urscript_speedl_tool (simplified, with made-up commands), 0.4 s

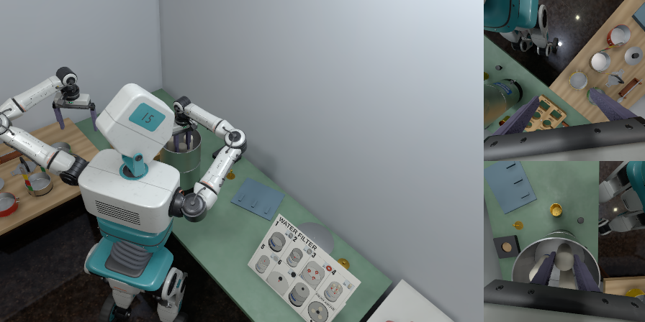R -136 1295 1303, 0 100 0, -85 0 -52, 44. L -579 1180 1268, 0 100 0, -100 0 -5, 128. Base. Camera 1586, 8 72 69, 99 -11 0

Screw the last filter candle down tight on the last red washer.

right: speedl(in_tool([0.000, 0.000, 0.005, 0.00, 0.00, 0.00]), a=5)
right: rq_move(183)
left: speedl(in_tool([0.000, 0.000, 0.000, 0.00, 0.00, 0.00]), a=5)
left: rq_move(0)
set_base([0.000, 0.000, 0.000])
